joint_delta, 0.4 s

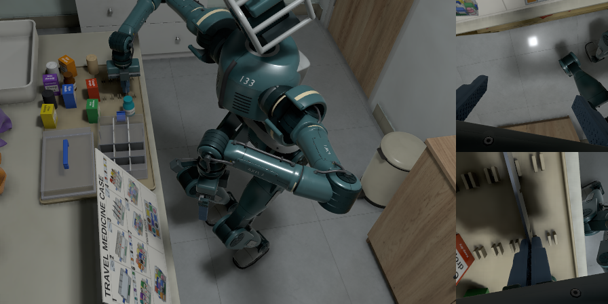R joints 97 92 -107 128 -97 82 -32, 308 -381 842, 0 0 -100, -93 37 0, 2. L joints 124 62 -106 116 111 -97 7, 381 268 1022, 0 0 -100, -72 -69 0, 110. Torso joints 325. Base. Camera 783 780 2008, -42 -48 -77, -82 57 9

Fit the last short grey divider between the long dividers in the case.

R545507577508572598496498
